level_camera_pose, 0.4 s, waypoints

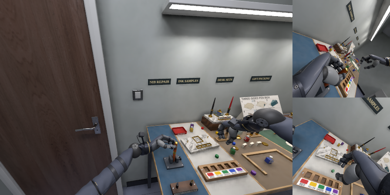R 410 393 408, -1 100 0, -3 0 100, 24, tips 15 27 125, 23 67 125, 6 66 125, -10 40 66, -21 39 59. L 159 450 427, 94 5 -34, -34 0 -94, 9, tips 15 -34 123, 21 -59 125, 3 -59 125, -12 -57 121, -27 -55 109. Base. Camera 593, 0 36 93, 100 0 0
R603598352499600500497500600024t500500500i500500500m500500500r500500500l500500500 L540612357594505466466500406009t500500500i500500500m500500500r500500500l500500500 B500500500

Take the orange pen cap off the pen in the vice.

Ri500501500m500501500 L540610356594507467467499406000t506458476i498525488m501514493r500505498
